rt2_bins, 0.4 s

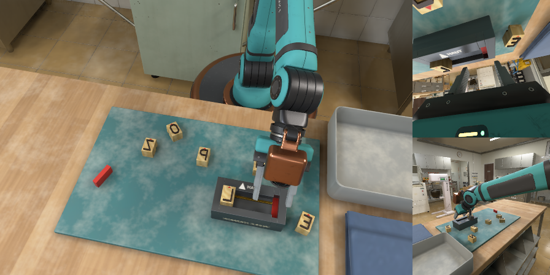R 754 145 96, 70 5 -71, -7 100 0, 58. Camera 1080 98 745, -54 -17 -82, -30 95 1

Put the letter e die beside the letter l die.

0 128 141 126 127 129 186 121
